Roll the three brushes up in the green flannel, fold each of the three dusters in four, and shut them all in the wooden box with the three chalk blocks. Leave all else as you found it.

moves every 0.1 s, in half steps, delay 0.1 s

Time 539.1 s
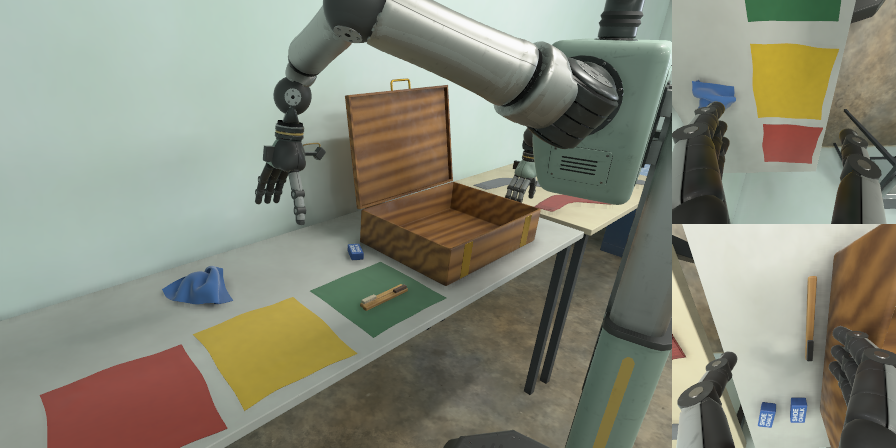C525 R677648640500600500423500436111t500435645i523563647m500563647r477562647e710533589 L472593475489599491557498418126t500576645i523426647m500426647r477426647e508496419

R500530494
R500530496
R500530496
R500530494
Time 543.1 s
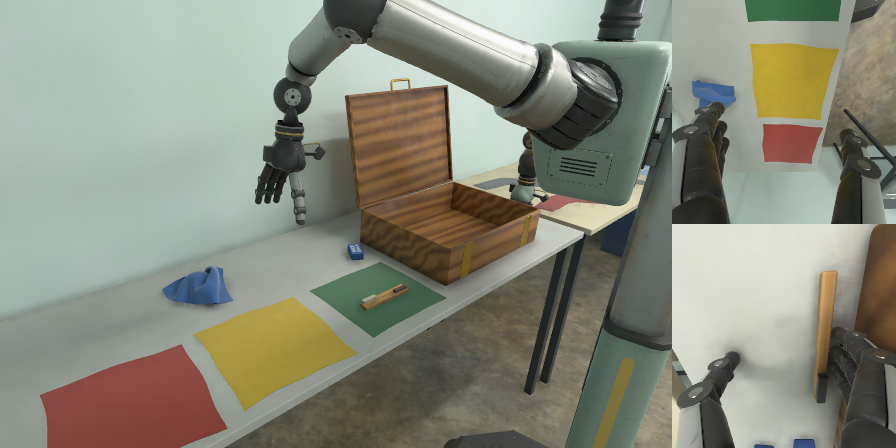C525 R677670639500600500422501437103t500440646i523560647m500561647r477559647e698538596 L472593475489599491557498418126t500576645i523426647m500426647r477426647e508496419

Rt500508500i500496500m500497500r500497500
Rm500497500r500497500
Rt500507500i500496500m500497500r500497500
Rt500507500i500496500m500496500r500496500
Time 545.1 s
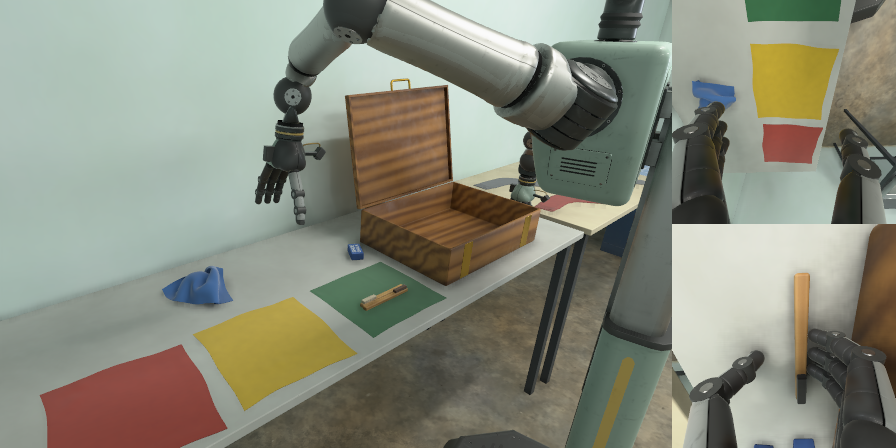C525 R677670639499600500422500437049t500469644i523535646m500535646r477534646e698538595 L472593475489599491557498418126t500576645i523426647m500426647r477426647e508496419

Ri500497500m500497500r500498500
Rr500498500
Rt500504500i500497500m500497500r500496500
Rt500507499i500495500m500495500r500495500
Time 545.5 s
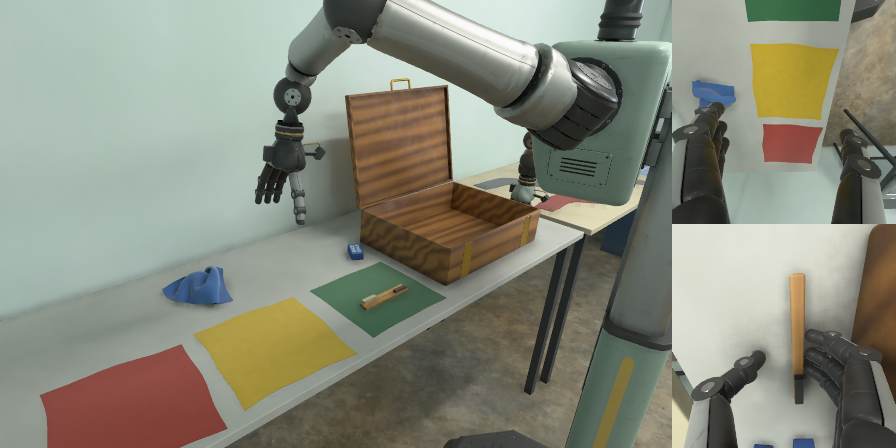C525 R677670639499600500422500437045t500470644i523532646m500532646r477531646e698538595 L472593475489599491557498418126t500576645i523426647m500426647r477426647e508496419

Rt500509499i500495500m500494500r500494500
Rt500509498i500494499m500494499r500495499
Rt500507498i500494499m500494499r500495499
Rt500506499i500494500m500494500r500495500
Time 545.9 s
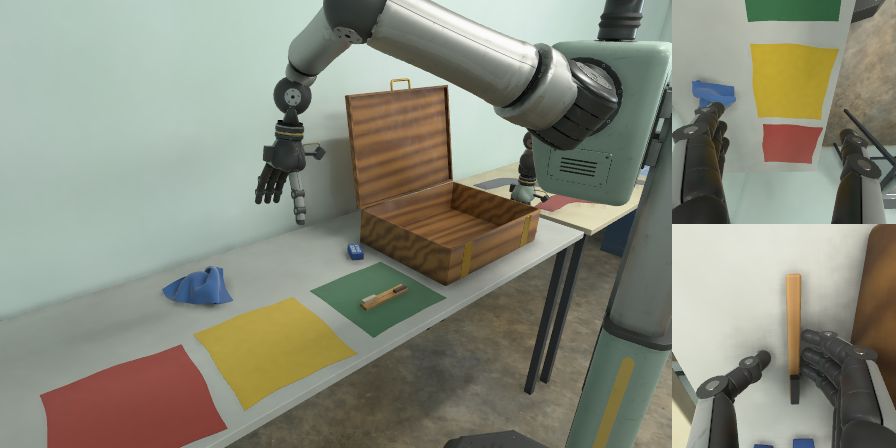C525 R677670639499600500422500437033t500477643i523527646m500527646r477525646e698538595 L472593475489599491557498418126t500576645i523426647m500426647r477426647e508496419

Rm500496500r500495500
Rt500493503i500501501m500500501r500502501
Rt500492503i500502501
Ri500503501m500502501
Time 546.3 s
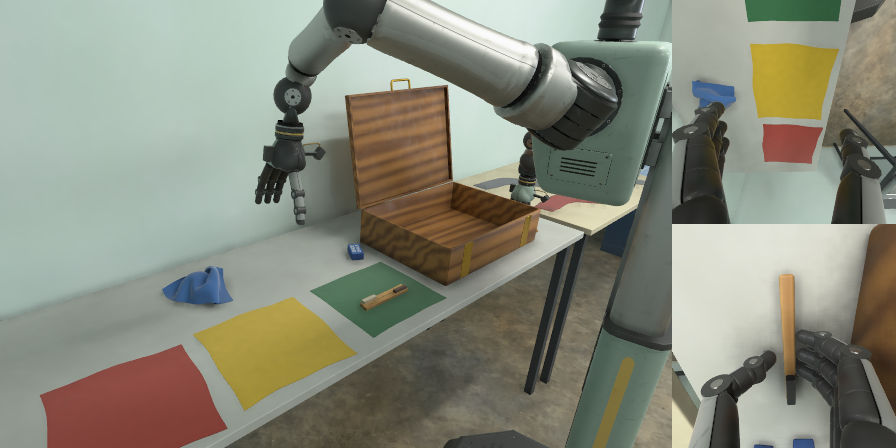C525 R677670639499600500422500437026t500479643i523522646m500523646r477522646e698538595 L472593475489599491557498418126t500576645i523426647m500426647r477426647e508496419

Rt500501501i500499501m500498501r500497501
Rt500503501i500496501m500496501
Rm500495500
Rt500504500i500495500m500494500r500494500
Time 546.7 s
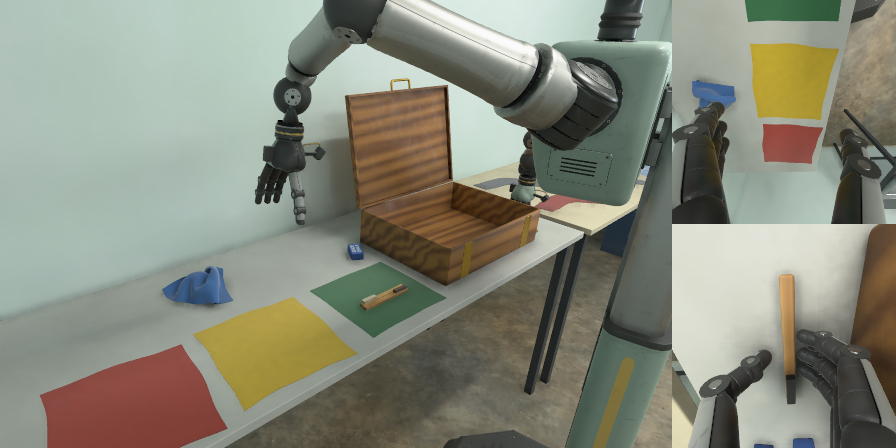C525 R677669639500600500422500437028t500477645i523523647m500523647r477522647e698538595 L472593475489599491557498418126t500576645i523426647m500426647r477426647e508496419

Rt500505500i500494500m500494500r500494500
Rt500505500i500494500m500494500r500494500
Rt500505500i500494500m500494500r500494500
Rt500505500i500494500m500494500r500494500
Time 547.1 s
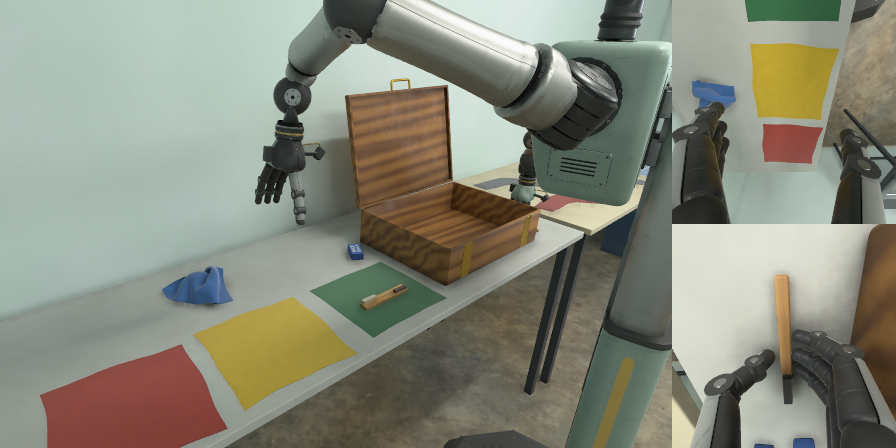C525 R677669639500600500422500437016t500482645i523517647m500515647r477515647e698538595 L472593475489599491557498418126t500576645i523426647m500426647r477426647e508496419

Rt500505500i500494500m500494500r500494500
Rt500501500i500494500m500498500r500497500
Rt500502499i500498499m500498499r500498499
Rt500507497i500497498m500496498r500496498
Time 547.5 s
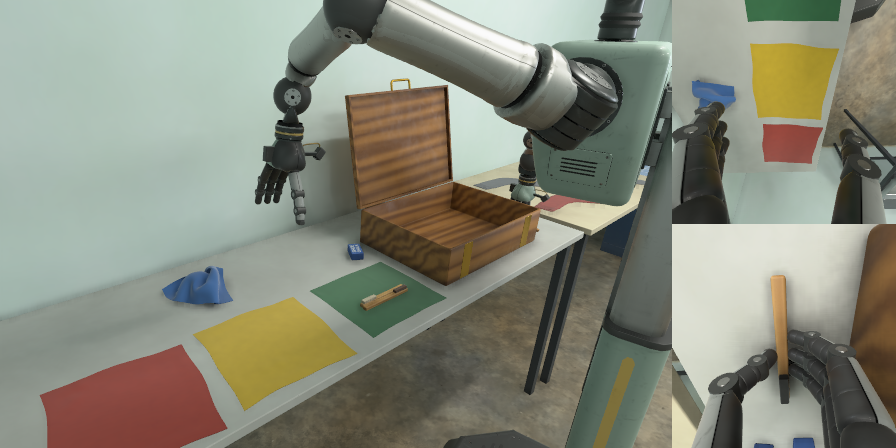C525 R677669639500600500422500437011t500483646i523513648m500512648r477511648e698538595 L472593475489599491557498418126t500576645i523426647m500426647r477426647e508496419

Rt500511495i500496497m500494497r500494497
Rt500512495i500495497m500494497
Ri500495498
Rm500494498r500494498
Rt500511496
hold
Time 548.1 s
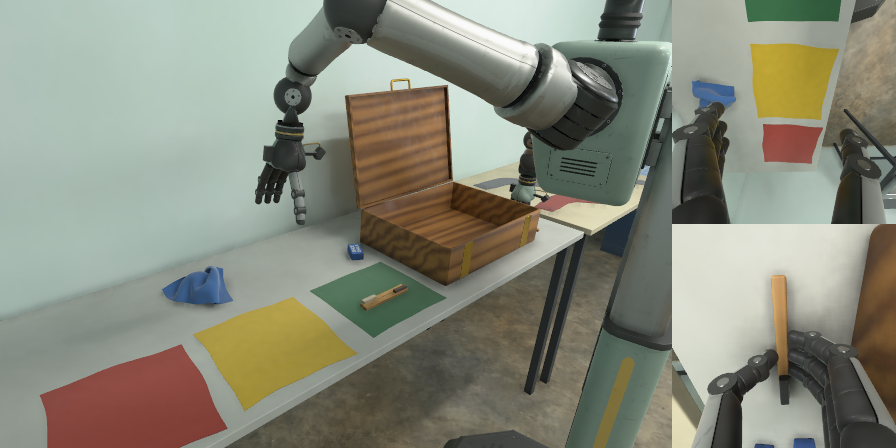C525 R677669639500600500422500437009t500484644i523513646m500511647r477511647e698538595 L472593475489599491557498418126t500576645i523426647m500426647r477426647e508496419

hold
R500486498
R500470498
R500460500
R502456498
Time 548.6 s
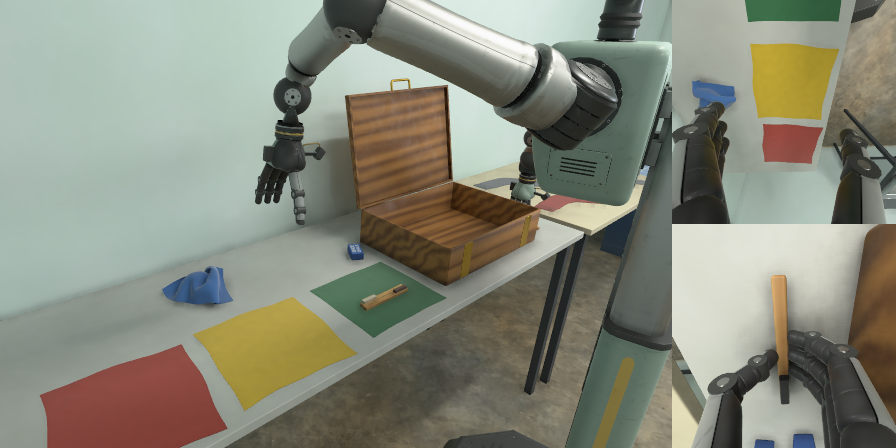C525 R677666639500600500422500437009t500485645i523513646m500512647r477511647e702536594 L472593475489599491557498418126t500576645i523426647m500426647r477426647e508496419

R502448502
R504440500500498500500
R504428500500496500500
R502420500
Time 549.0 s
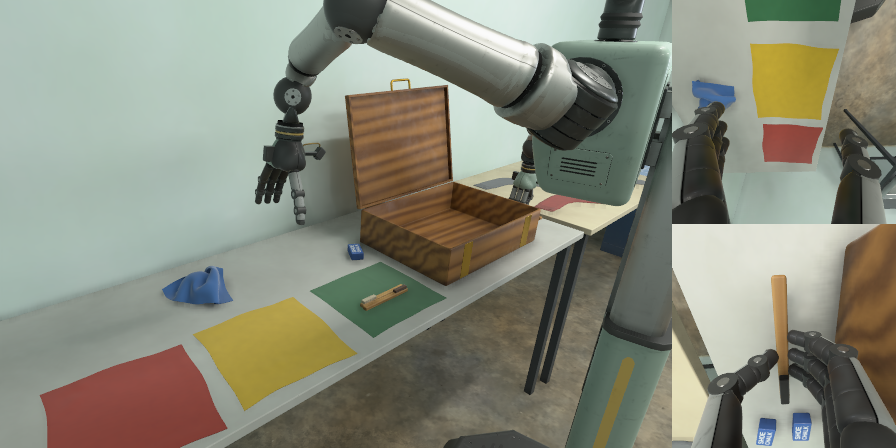C525 R677656640499600500423500437009t500485645i523513646m500512647r477511647e707534591 L472593475489599491557498418126t500576645i523426647m500426647r477426647e508496419

R502418500498496500500
R500420496498496498500
R488430488500494498500
R476442476500492500500
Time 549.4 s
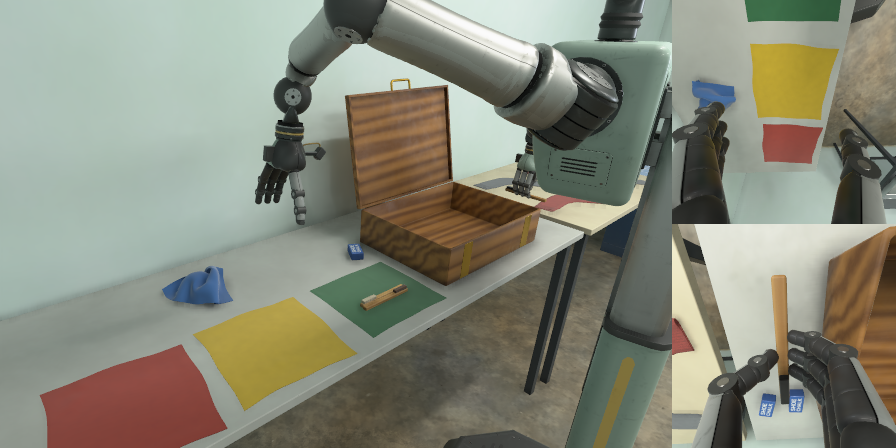C525 R677639640499600500424499435009t500485645i523513646m500512647r477511647e714532585 L472593475489599491557498418126t500576645i523426647m500426647r477426647e508496419

R459456463500486500500
R447470451500480500500
R433484441500478500500
R425492435498478500500
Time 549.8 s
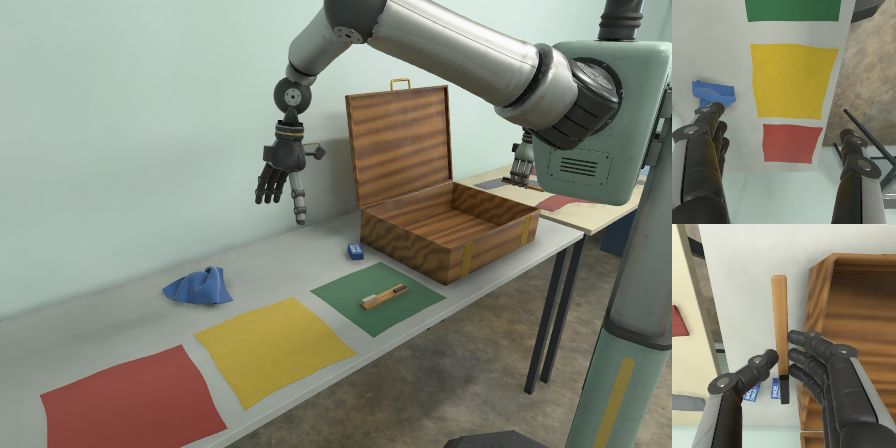C525 R669629633499600500432500427009t500485644i523513646m500512647r477511647e717531583 L472593475489599491557498418126t500576645i523426647m500426647r477426647e508496419

R421494429498476500500
R421494429500476500500
R421496429500476500500
R423496429500476500500
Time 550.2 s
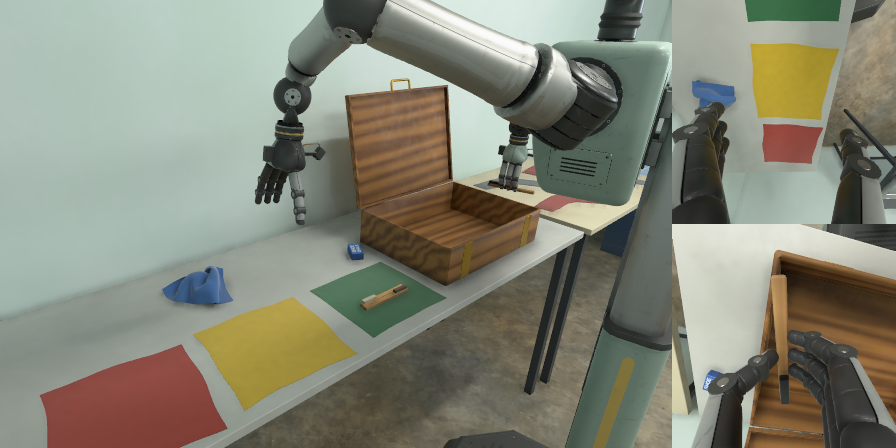C525 R652628619500600500445500416009t500485644i523513646m500512647r477511647e713531586 L472593475489599491557498418126t500576645i523426647m500426647r477426647e508496419

R423494431500478500500
R423494431500478500500
R423496429498476500500
R423496431498476502500e429502539
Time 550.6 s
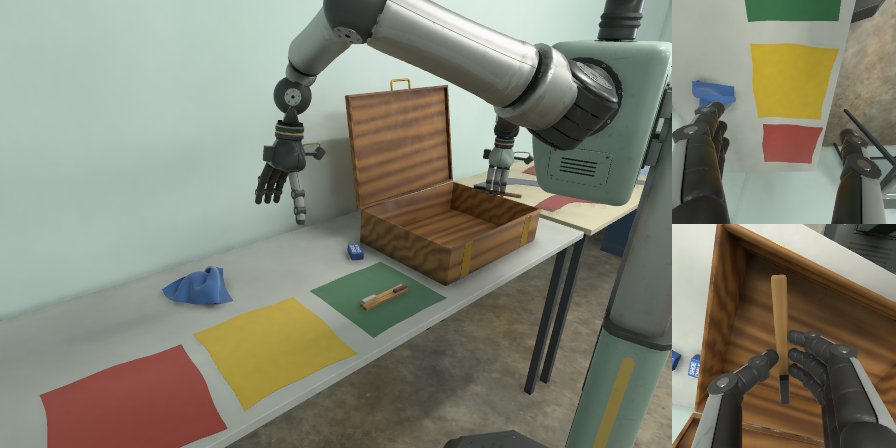C525 R633628603500600500463500407009t500485644i523513646m500512647r477511647e699532595 L472593475489599491557498418126t500576645i523426647m500426647r477426647e508496419

R421494431500476502500e415498539
R423492431500476500500
R425496429500476500500
R425496429498476500500
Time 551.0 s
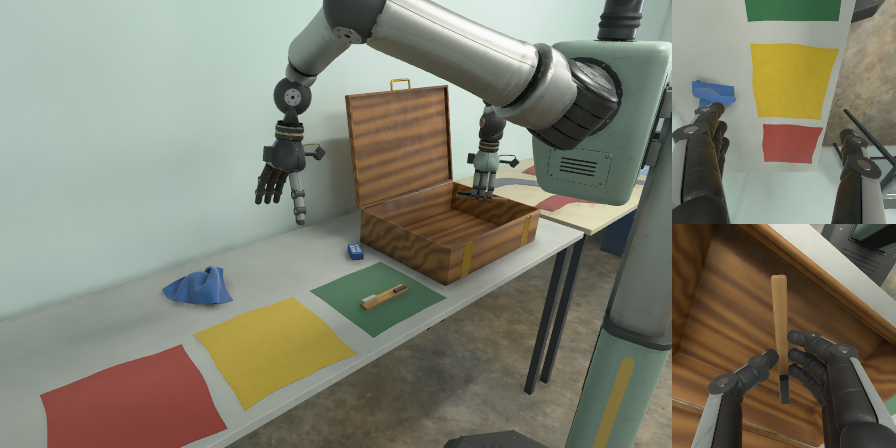C525 R618627590500600500478500402009t500485644i523513646m500512647r477511647e686532601 L472593475489599491557498418126t500576645i523426647m500426647r477426647e508496419

R427498427498478500500e388486522
R429498425500478502500e380476516
R431498425500476502500r500493497e376470504 Le498502506
R431502421500476500500e372478494
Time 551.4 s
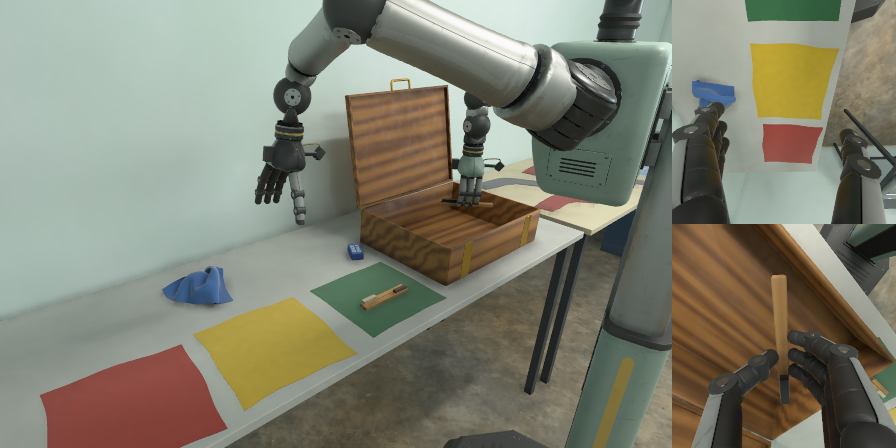C525 R599627572500600500498500400009t500485644i523513646m500512647r477511647e656528605 L472593475489599491557498418126t500576645i523426647m500426647r477426647e508496419

R433502423500476500500e380492486
R433502423498476500500e388502478
R433502423498478502500
R433502423500478502500
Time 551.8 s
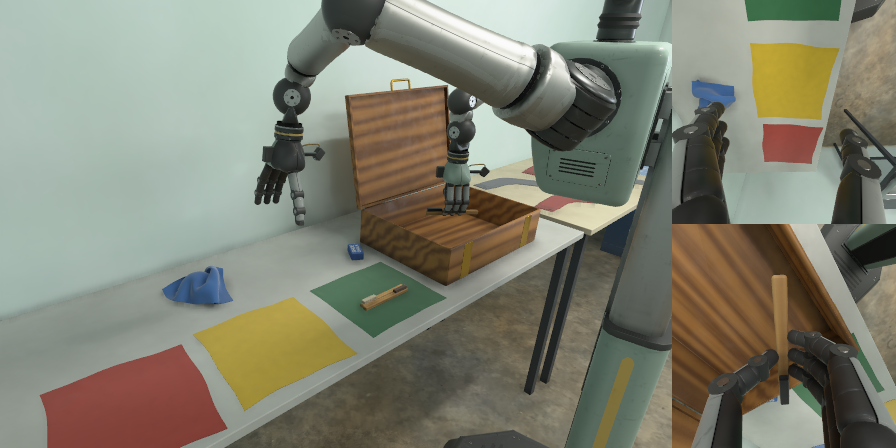C525 R584628556500600499516499401009t500485645i523513646m500512647r477511647e630527601 L471593475489599491557498418126t500576645i523426647m500426647r477426647e508496419

R433502423500476500500e393500453
R433502423500476500500e395480445
R433502423500478502500e401484435
R433500423500478502500e413494437
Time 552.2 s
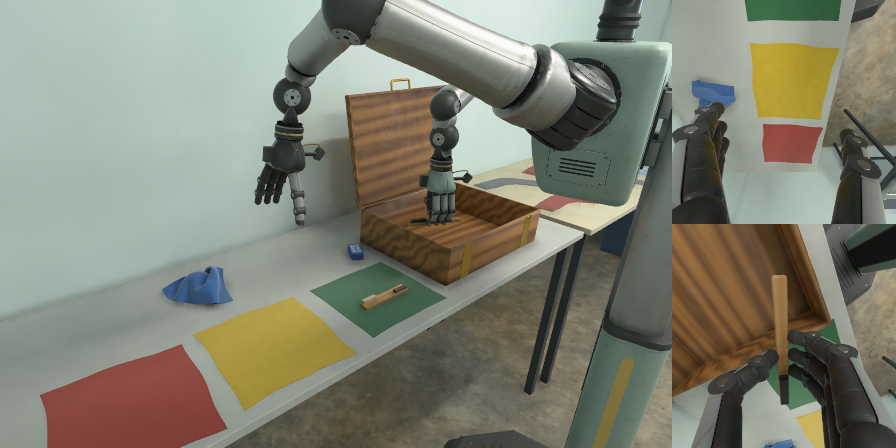C525 R571628541500600500530499405009t500485645i523513646m500512647r477511647e613526593 L472593475489599491557498418126t500576645i523426647m500426647r477426647e508496419

R435502425500476502500e421504433
R435502427500476502500
R437506429500476500500
R441508431500478500500
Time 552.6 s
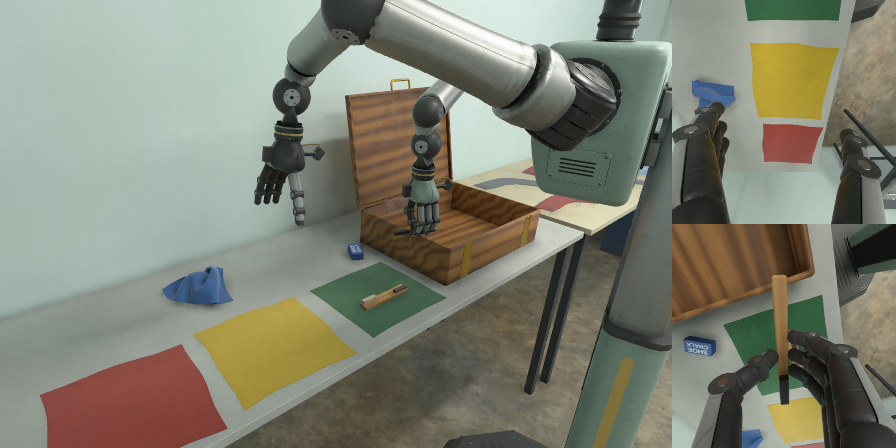C525 R555629525500600500547500412009t500485645i523513646m500512647r477511647e595526578 L471593475489599491557499418126t500576645i523426647m500426647r477426647e508496419

R451518439498480502500
R461528451498484502500
R471540464500490502500
R482550474500494502500
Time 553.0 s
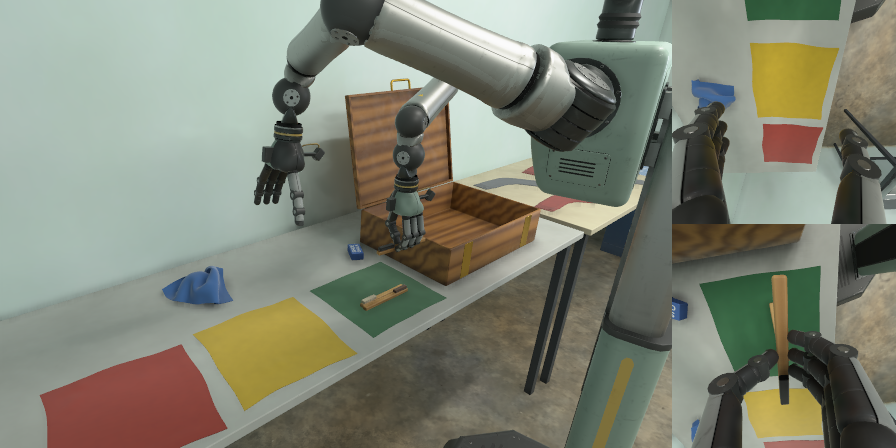C525 R544633512500600499559499420009t500485645i523513646m500512647r477511647e584530564 L471593474489599491557499418126t500576645i523426647m500426647r477426647e508496419

R490558482
R494562486500498502500
R494560488500496502500
R496558488
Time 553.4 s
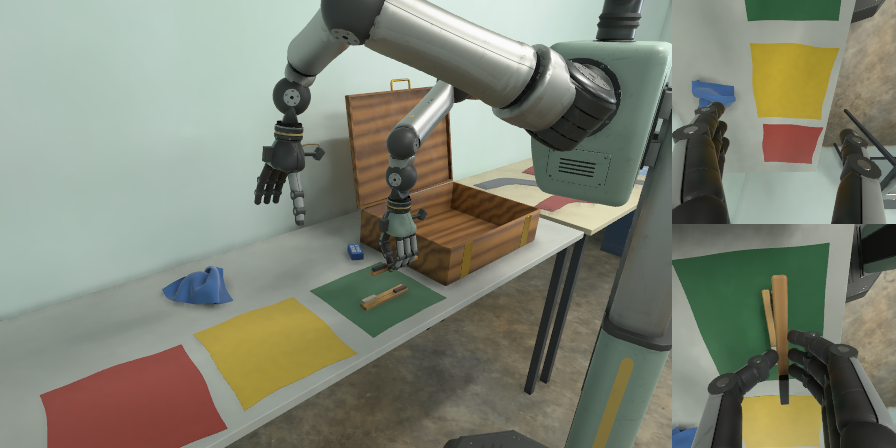C525 R540648507500600500562500422009t500485645i523513646m500512647r477511647e580540556 L471593475489599491557499418126t500576645i523426647m500426647r477426647e508496419

R498554490500498500500
R498548492500498500500
R500540496
R502534498
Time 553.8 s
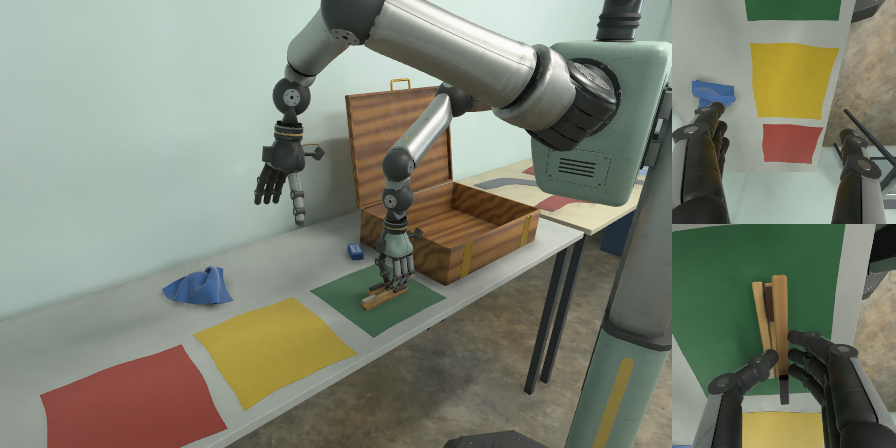C525 R539659505500600500564500423009t500485645i523513646m500512647r477511647e579548551 L471593475489599491557499418126t500576645i523426647m500426647r477426647e508496419

R502520500
hold
hold
hold
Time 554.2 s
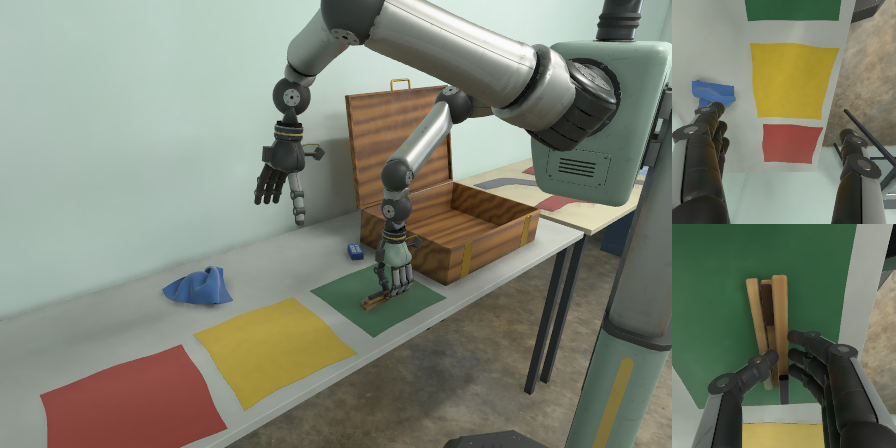C525 R539663505500600500564500423009t500485645i523513646m500512647r477511647e580550550 L471593475489599491557499418126t500576645i523426647m500426647r477426647e508496419

hold
hold
R506498502
R506498504
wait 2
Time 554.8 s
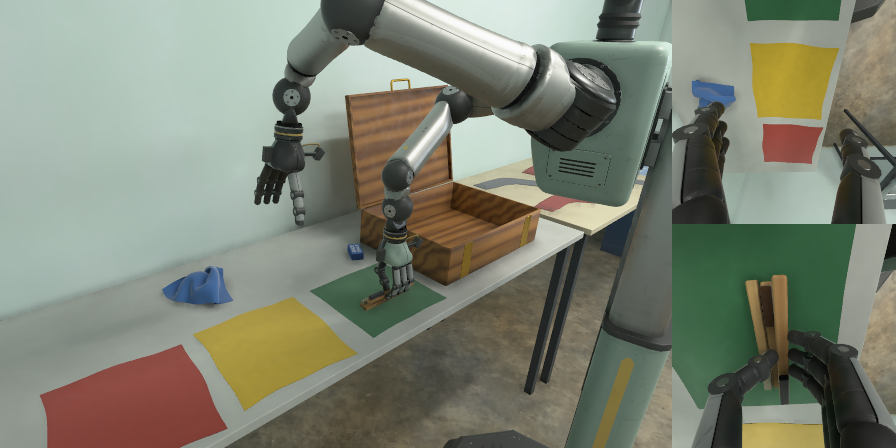C525 R539663505500600500564500423009t500485645i523513646m500512647r477511647e580549551 L471593475489599491557499418126t500576645i523426647m500426647r477426647e508496419

hold
R502500500
R502504500
R504506500
R504506500
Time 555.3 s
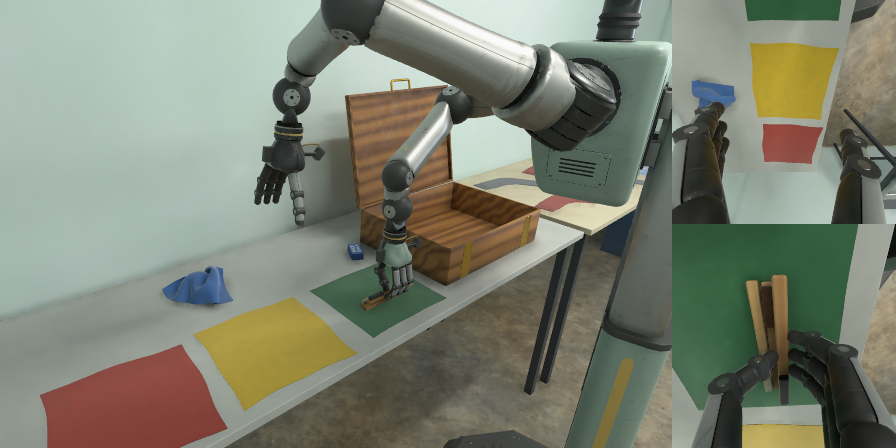C525 R539664505500600500564500423009t500485645i523513646m500512647r477511647e580550551 L471593475489599491557499418126t500576645i523426647m500426647r477426647e508496419

R502506500
R502506500
R504504500
R504504500
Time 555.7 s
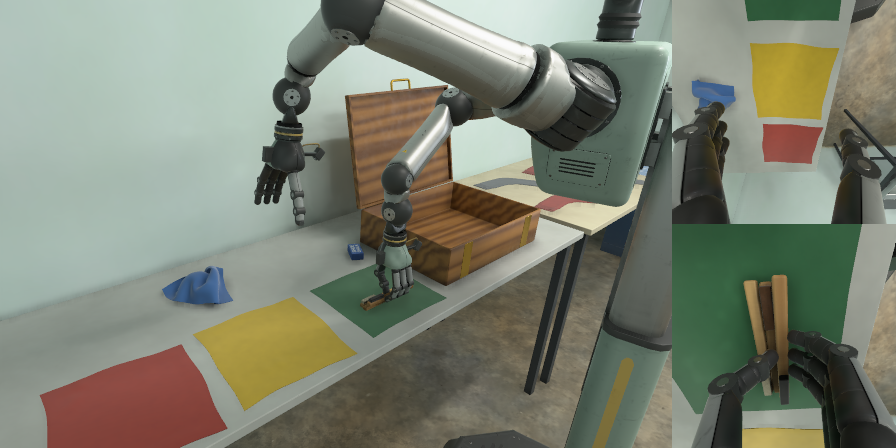C525 R539666505500600500564500423009t500485645i523513646m500512647r477511647e580551550 L471593475489599491557499418126t500576645i523426647m500426647r477426647e508496419

R504506500
R502508500
hold
hold
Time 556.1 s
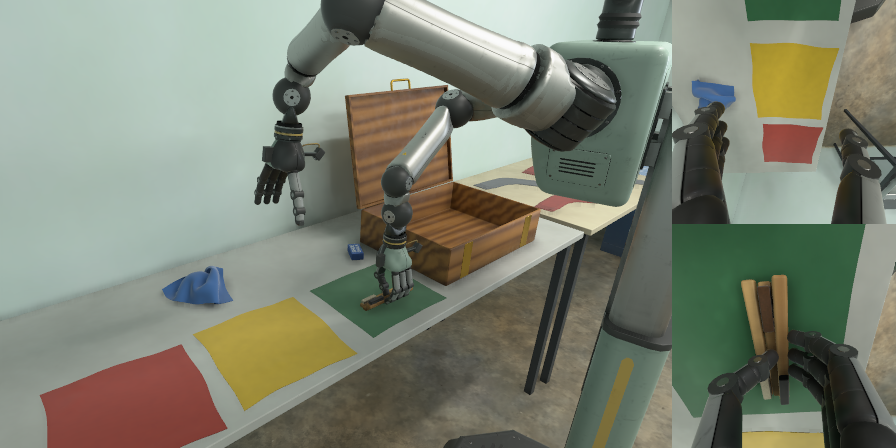C525 R539667505500600500564500423009t500485644i523513646m500512647r477511647e580552550 L472593475489599491557499418126t500576645i523426647m500426647r477426647e508496419

R504498500
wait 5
Rt500505499i500497500m500496499r500496499
Rt500501500i500499500m500499500r500499500
Rt500499500i500501500m500501500r500501500
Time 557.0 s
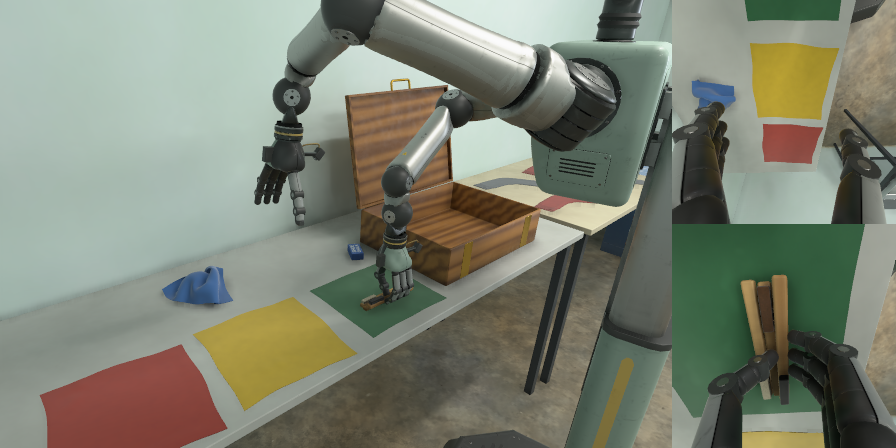C525 R539667505500600500564500423010t500485645i523513647m500512647r477511647e580552550 L471593475489599491557499418126t500576645i523426647m500426647r477426647e508496419

hold
Rt500499499i500501499m500501499r500501499
Rt500499500i500501500m500501500r500501500
Rt500496500i500503500m500504500r500504500
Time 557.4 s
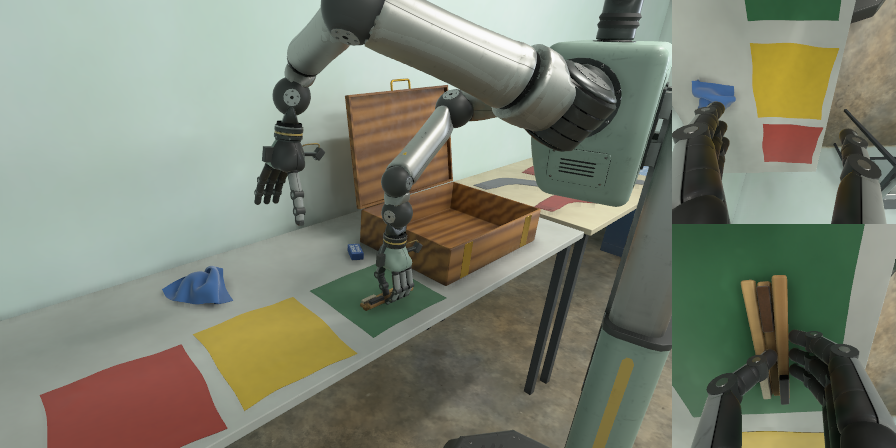C525 R539667505500600500564500423013t500483645i523514647m500513647r477512647e580552550 L471593475489599491557499418126t500576645i523426647m500426647r477426647e508496419

Rt500496500m500503500r500503500
Rt500496500
hold
Rt500499500
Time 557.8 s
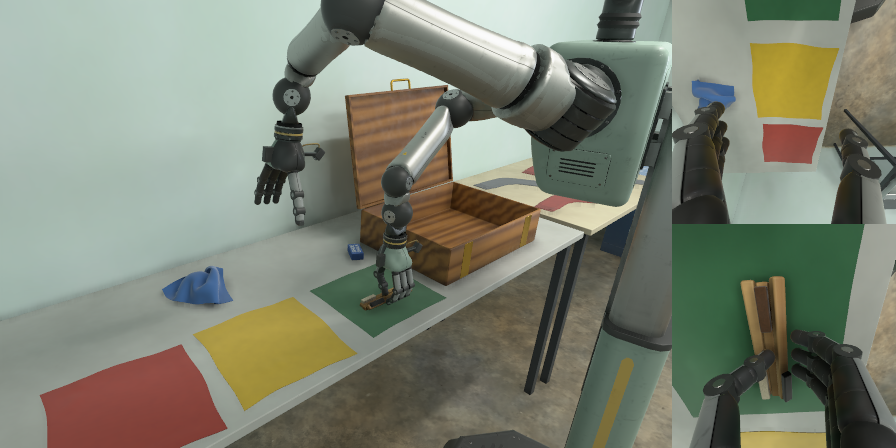C525 R539667505500600500564500423019t500480645i523517647m500516647r477515647e580552550 L471593475489599491557499418126t500576645i523426647m500426647r477426647e508496419

Rt500501500
Rt500501500
hold
hold
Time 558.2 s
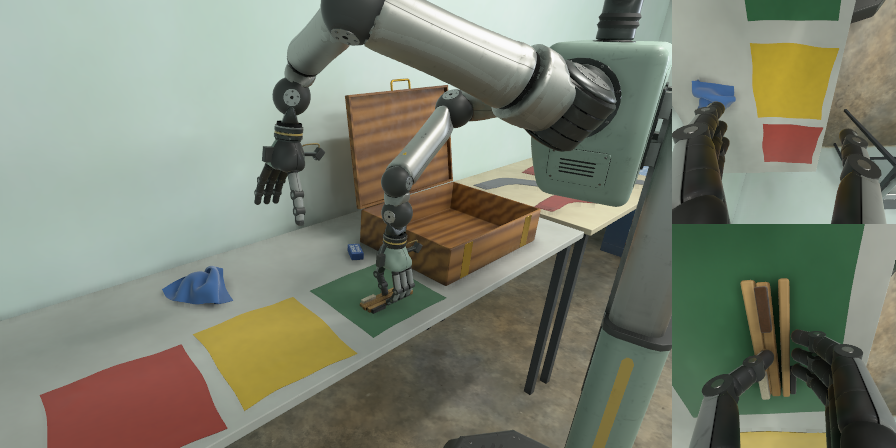C525 R539667505500600500564500423019t500480645i523517647m500516647r477515647e580552550 L471593475489599491557499418126t500576645i523426647m500426647r477426647e508496419

R502482500
R504466500
R506460502m500502500r500502500
R508460502t500499500i500502500m500503500r500504500
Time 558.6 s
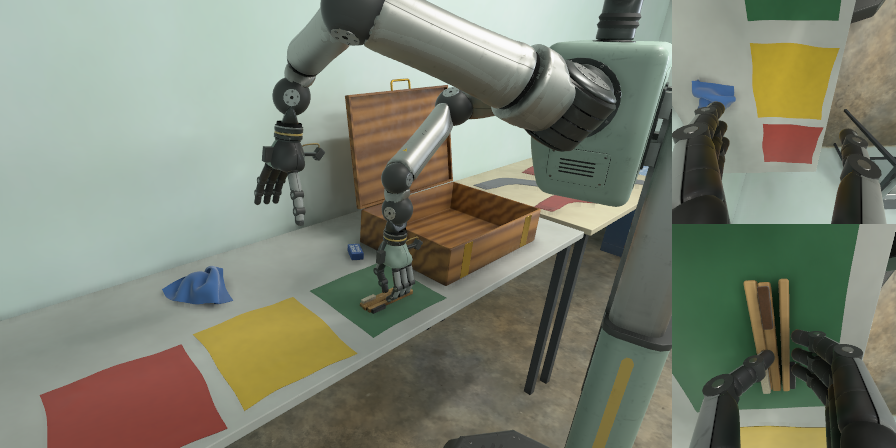C525 R539664505500600500564500423019t500480645i523517647m500516647r477515647e580550551 L471593475489599491557499418126t500576645i523426647m500426647r477426647e508496419

R514462504t500497501i500504500m500505500r500506500
R516464502t500499501i500502500m500502500r500503500
R520466504t500496500i500504500m500504500r500505500
R524466504t500499500i500501500m500501500r500501500
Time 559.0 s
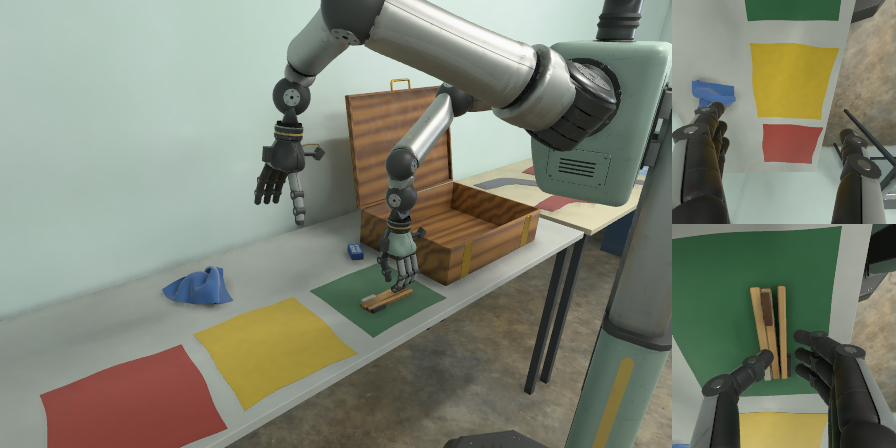C525 R541656505500600500564500423024t500478645i523520647m500520647r477520647e581545555 L471593475489599491557499418126t500576645i523426647m500426647r477426647e508496419

R526466504t500496500i500505500m500504500r500504500
R524470504t500494500i500507500m500506500r500506500
R516482502t500494500
hold
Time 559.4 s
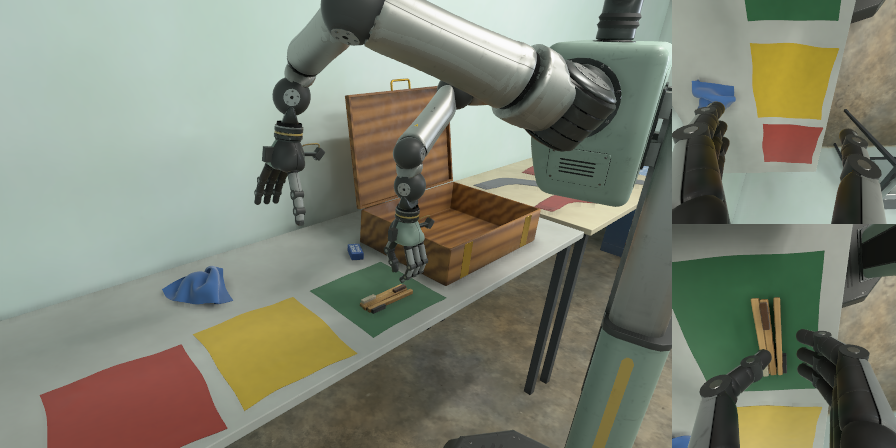C525 R546649506500600500564500423031t500475645i523524647m500524647r477524647e582541559 L471593475489599491557499418126t500576645i523426647m500426647r477426647e508496419

hold
R502498500
L504500500500502500500t500498500i500502500m500502500r500502500
R504500502 L512508502500514498500t500498501i500501501m500501501r500501501
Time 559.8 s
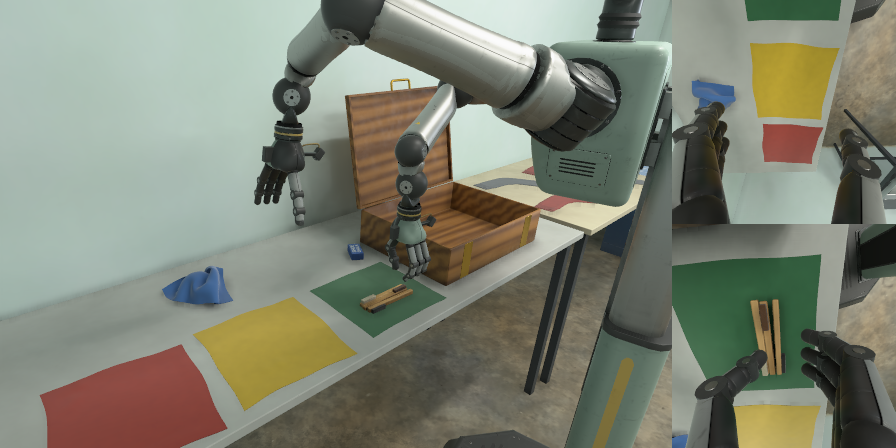C525 R546648506500600500564500423039t500471645i523528647m500527647r477528647e582541560 L471593475489599491557499418126t500576645i523426647m500426647r477426647e508497419

R508502502i500499500 L520516504500526498500t500492503i500504502m500504502r500504502
R508502500 L524520504500532498500t500498500i500503500m500503500r500503500
R508502500 L524520504500534496500t500497499i500504499m500504499r500504499
R508502500 L524520504500534496500
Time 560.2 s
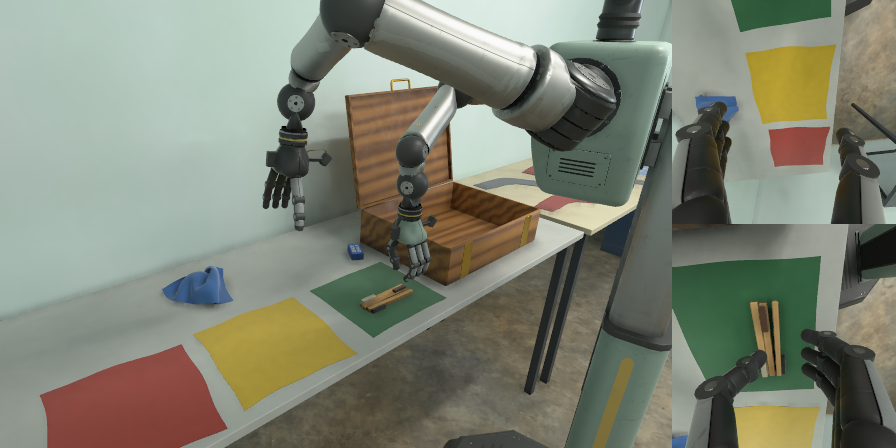C525 R547649506500600500564500423039t500471645i523528647m500527647r477528647e582541560 L474597475489599492543498410124t500571647i523429648m500429648r477429648e508498418

R508502500t500501500r500499500 L524522504500534496500t500498499i500503499m500503499r500503499
R508502500 L524522504500534496500t500497500i500504500m500504500r500504500
R508502500 L522522502500534496500t500496500i500505500m500505500r500505500e492522494
R508500500 L522520504502534498500i500505500m500505500r500505500
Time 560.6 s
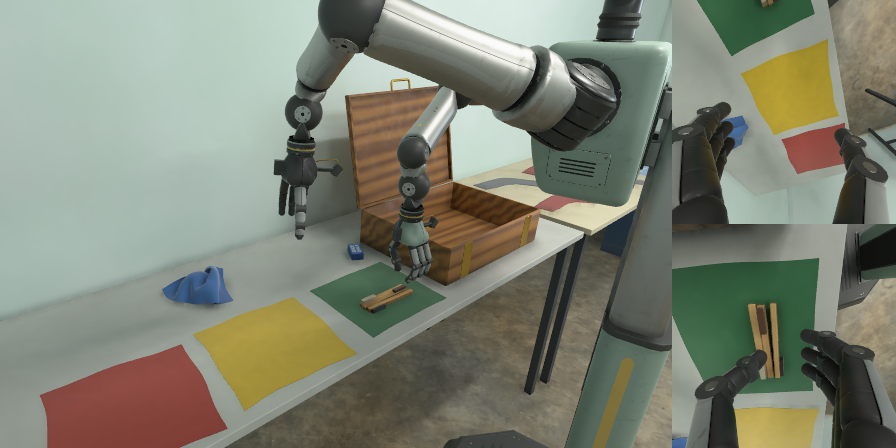C525 R548649506500600500564500423038t500471645i523527647m500527647r477527647e583542560 L479602476491599495515496401116t500568645i523434647m500434647r477434647e507501416

R506500500i500499500m500499500 L524520504502532498500t500496500i500505500m500505500r500505500
R506502500 L524520504500532496500t500493500i500505500m500505500r500505500e494520500
R508502502 L524522504500534496500t500496500i500505500m500505500r500505500e492528500
R508502502 L522522504500534496500t500494499i500505500m500505500r500505500e494522500
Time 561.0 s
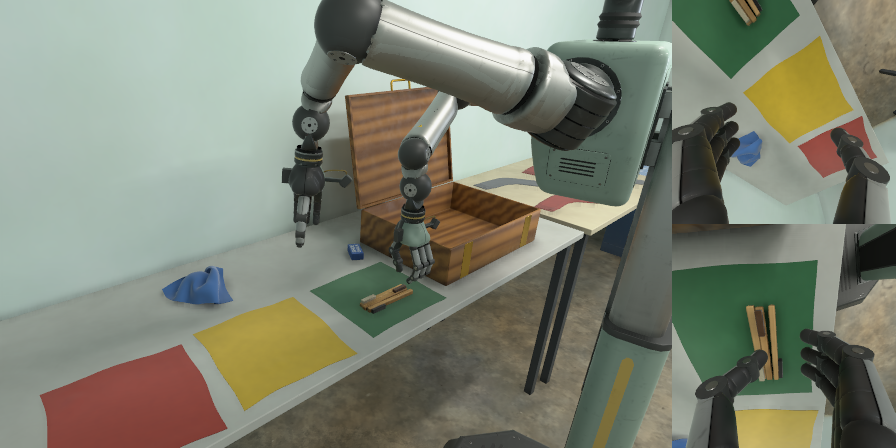C525 R549650506500600500564500423038t500472645i523527647m500527647r477527647e583542560 L483607477492600497493497400107t500564645i523440647m500440647r477440647e506503415

R506502500r500499500 L522520504500532496500t500497499i500505500m500505500r500505500e496514504
R508502500 L524520504500532496500t500495500i500505500m500505500r500505500e494522502
R508500500 L524522504500534498500t500497500i500505500m500505500r500505500e492528500
R508502500 L522522504500534498500t500494500i500505500m500505500r500505500e494522502
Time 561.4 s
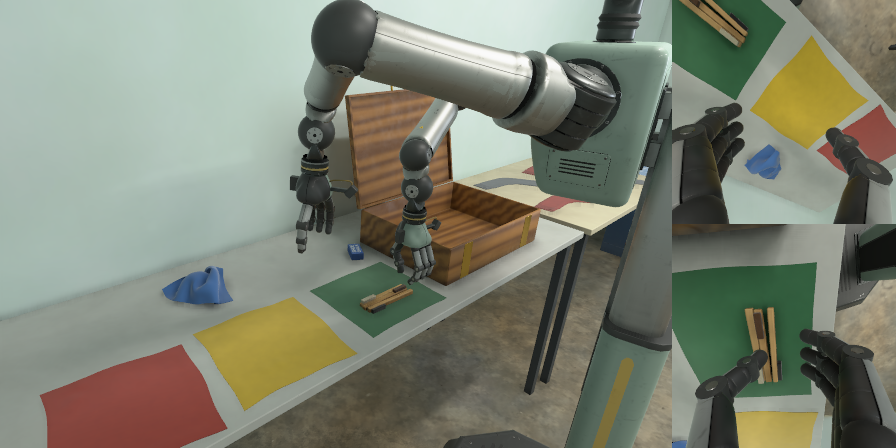C525 R550651506500600500564500423037t500472645i523526647m500527647r477526647e583543561 L488612478495600499465497406094t500558645i523446647m500446647r477446647e505509414

R508502500t500501500i500499500m500499500 L522520504500532496500t500496500i500505500m500505500r500505500
R508502500 L522522504500532496500t500493500i500505500m500505500r500505500
R508502500 L522520506500534496500t500491500i500505500m500505500r500505500
R508502500 L524520504500534496500t500491500i500505500m500505500r500505500e496516506
